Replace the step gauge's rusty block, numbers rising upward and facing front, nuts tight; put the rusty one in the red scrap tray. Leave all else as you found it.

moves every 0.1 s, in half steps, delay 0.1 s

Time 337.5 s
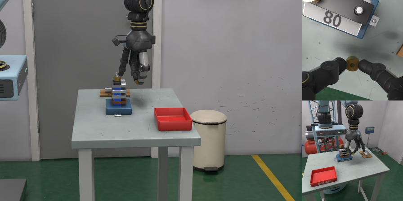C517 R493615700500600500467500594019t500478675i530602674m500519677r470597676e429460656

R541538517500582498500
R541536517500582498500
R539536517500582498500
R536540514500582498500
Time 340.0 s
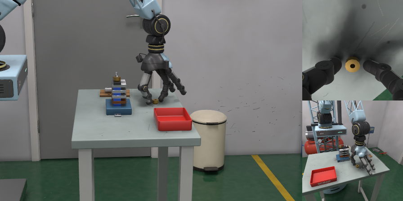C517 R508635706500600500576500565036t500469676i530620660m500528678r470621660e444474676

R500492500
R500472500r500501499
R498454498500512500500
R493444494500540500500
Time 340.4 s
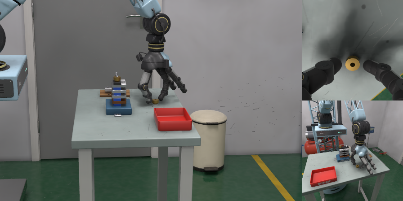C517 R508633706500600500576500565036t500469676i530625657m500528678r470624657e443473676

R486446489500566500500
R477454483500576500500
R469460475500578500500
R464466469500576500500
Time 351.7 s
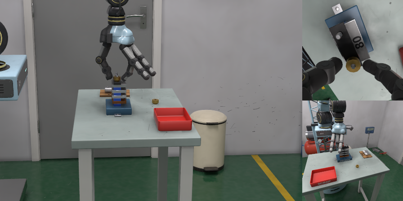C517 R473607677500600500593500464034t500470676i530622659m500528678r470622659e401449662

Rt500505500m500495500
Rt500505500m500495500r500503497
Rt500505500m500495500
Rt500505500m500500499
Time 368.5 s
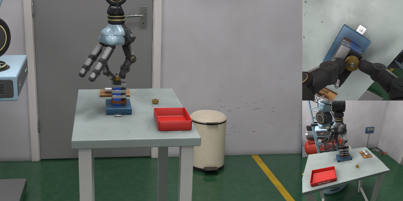C517 R473606677500600500420500440020t500477675i530613667m500520677r470618662e397450671

R500498500500410500500i500496503r500492506
R500498500500410500500i500494504r500492505
R500498500500410500500i500497502r500492505
R498498500500412500500
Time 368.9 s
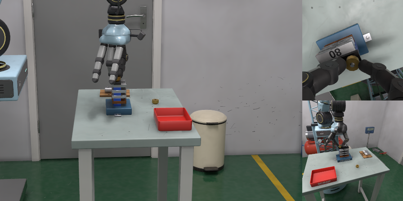C517 R473606677500600500473500404019t500477675i530608670m500520677r470608670e398449668

R498498500500412500500i500499500r500493504
R498498500500412500500
R500498502500410500500t500509497i500498501r500495503
R500498502500410500500i500495503r500496502
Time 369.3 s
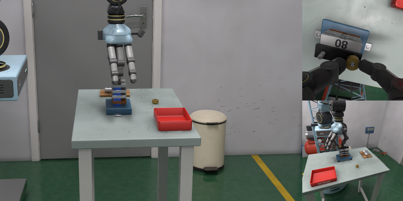C517 R473605677500600500537500407019t500478675i530606671m500520677r470601674e398449664

R498498502500412500500
R498500500500412500500
R498500500500412500500
R498500500500412500500m500484495r500498500
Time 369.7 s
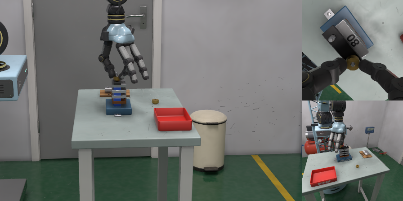C517 R473605677500600500586500448018t500479675i530602674m500520677r470598675e399448661

R498500500500410500500
R498500502500410500500
R498500502500412502500m500484494r500498501
R498500500500412502500
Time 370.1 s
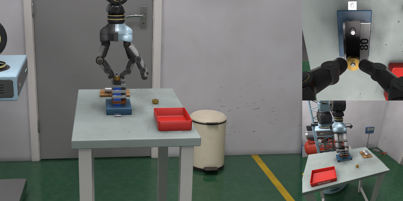C517 R473605677500600500599500511018t500479675i530601674m500521678r470596675e399448659

R498500500500412500500
R498500500500410500500
R498502500500410500500
R498502500500412500500
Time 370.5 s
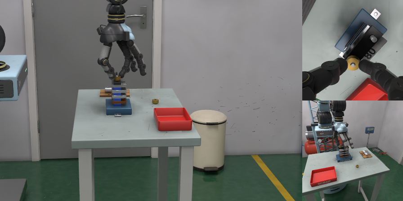C517 R473605677500600500572500569018t500479675i530601674m500520678r470594676e400448657

R498500500500412500500
R498502500500412500500
R498502500500412500500
R496502499500412500500
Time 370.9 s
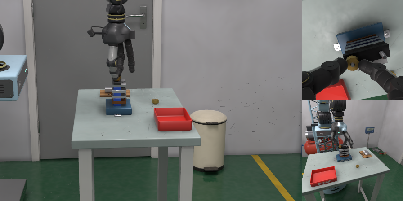C517 R473605677500600500515500599017t500479675i530601674m500520677r470594677e401448655

R498502500500410500500
R498502500500410502500e504500499
R498502500500412502500t500506498m500488495r500501500
R498502500500412500500t500504499i500501499m500490496r500503499
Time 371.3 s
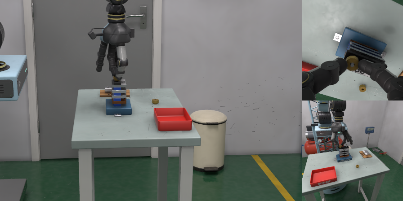C517 R473605677500600500452500588017t500479675i530601674m500519677r470594677e401448653

R498502498500412500500t500502500i500504497m500496499r500507496
R498504498500410500500i500505496r500510494
R500504500500410500500i500506496r500511494
R500504500500412500500i500506497r500509495
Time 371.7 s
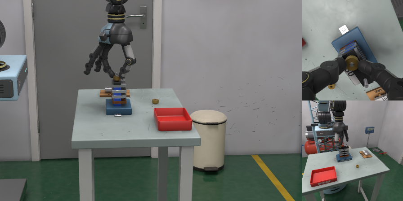C517 R473605677500600500408500540018t500477675i530604671m500519677r470602672e401448652

R500504500500418500500
R500504500500448500500i500503498r500504498
R498504500500480500500i500502498r500503498
Ri500503498
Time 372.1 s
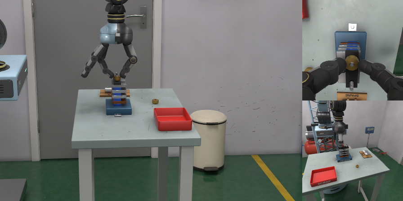C517 R473605677500600500400500494018t500477675i530610669m500519677r470610668e402448650

Ri500501499
R500500500500500500500
hold
hold
Rt500504499m500495499
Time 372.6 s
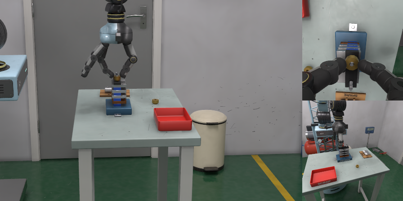C517 R473605677500600500400500493018t500477675i530611668m500519677r470611667e402448650

R500500500500500500500
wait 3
Rt500504499
R500504500500504500500t500502499m500497499
R500506500500510500500t500499500m500501500
R500506500500522502500
R500504500500536502500t500499500m500501500
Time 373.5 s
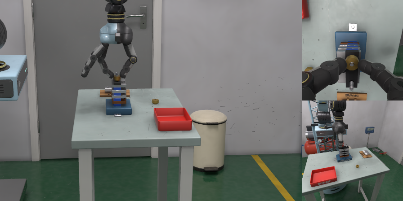C517 R473605677501600500400501496018t500477675i530611668m500519678r470611667e402448650

R500502500500560500500t500499500m500501500
R498500500500578500500t500498500m500501500
R498498500500588500500t500494500i500502499m500506500r500502499
R500500500500590500500t500494500i500508495m500507500r500507495
